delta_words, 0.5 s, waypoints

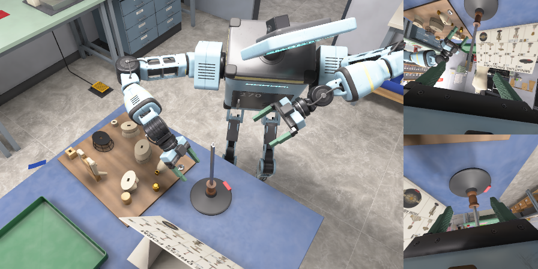R -48 960 640, 56 77 -31, 50 -1 87, 87. L 208 759 660, -83 47 -30, 34 1 -94, 110. Base. Camera 1092, 0 76 65, 100 0 0

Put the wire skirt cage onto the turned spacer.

R left 170 away 94 cw 5 L right 0 tipaway 0 B500500500
